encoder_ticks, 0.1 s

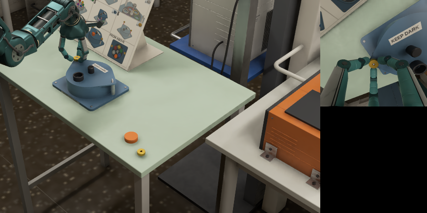R joints -30 20 81 10 -63 164, 491 257 956, 0 0 -100, -72 -70 0, 23, tips 0 -20 151, 17 10 151, -18 10 152. Torso joints 843. Base. Camera -87 -1269 1979, 41 68 -61, 86 -51 1
1708,2280,2969,2167,1336,3914,23,0,-20,151,17,10,151,-18,10,152,843,0,0,2048

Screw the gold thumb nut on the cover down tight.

1746,2308,2923,2352,1256,3602,32,0,-25,152,22,13,152,-22,13,152,843,0,0,2048
